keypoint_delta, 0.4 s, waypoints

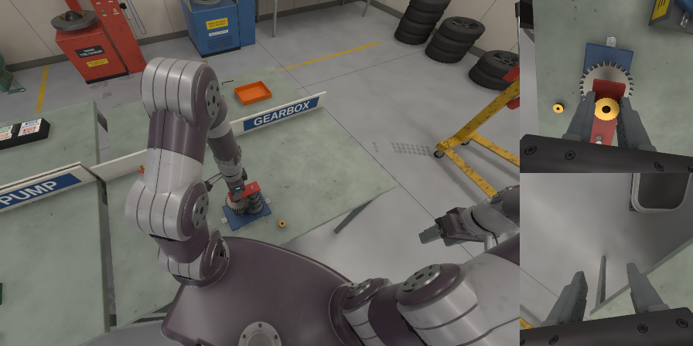R 493 576 158, 1 100 0, -99 1 10, 54. L -90 660 351, -1 100 0, -42 0 91, 31. Base. Camera 1686, 0 83 55, 100 0 0

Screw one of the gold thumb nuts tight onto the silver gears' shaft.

R500500500 L500501501531499470468499525 B500500500
